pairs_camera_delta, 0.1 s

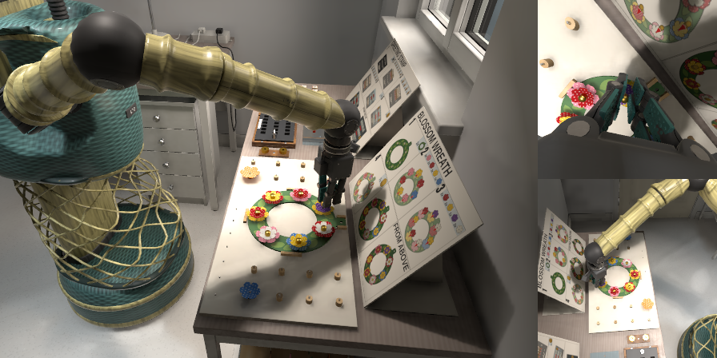R 159 47 975, -1 79 62, 41 56 -72, 13. Camera 694, 0 -79 -61

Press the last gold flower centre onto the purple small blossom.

position x=+0 y=+1 z=+1 rotation rx=-0.1 ry=+0.0 rz=+0.0 grip=-5
